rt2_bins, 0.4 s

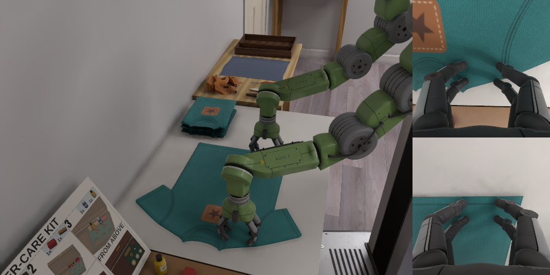R 421 -119 21, 0 0 -100, -97 25 0, 49, tips 18 -33 147, 18 32 147, -18 32 147, -18 -32 147. L 530 279 20, 0 -1 -100, -97 26 0, 50, tips 18 33 147, 18 -33 147, -18 -33 147, -18 33 147. Base. Camera 538 1052 916, 8 -82 -57, -100 -6 -5

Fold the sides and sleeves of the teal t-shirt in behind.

0 128 129 126 128 128 128 154 128 128 128 128 128 128 128 128 128 128 128 128 128 128 123 128 128 128 153 128 128 128 128 128 128 128 128 128 128 128 128 128 128 128
